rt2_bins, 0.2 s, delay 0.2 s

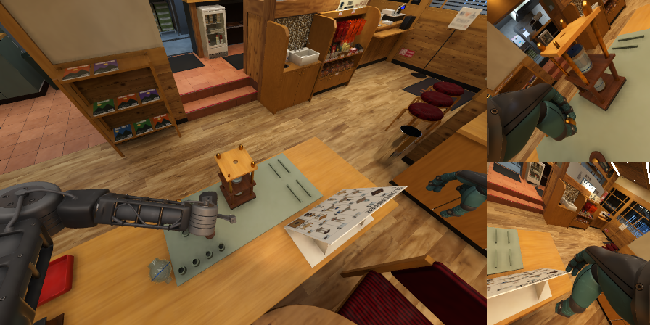R 536 -458 411, -1 0 -100, 99 -11 -1, 62, tips 15 8 125, 23 85 126, 6 85 126, -10 41 66. L 459 194 182, -3 8 -100, -94 -34 0, 9, tips 15 -35 124, 24 -58 126, 6 -60 125, -10 -43 56. Head 13 52. Camera 234 16 815, 61 13 -78, 22 -98 0

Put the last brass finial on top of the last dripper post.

0 128 128 128 128 128 128 91 128 128 128 128 128 128 128 128 128 128 128 128 144 120 160 129 129 121 255 128 128 128 128 128 128 128 128 128 128 128 128 128 128
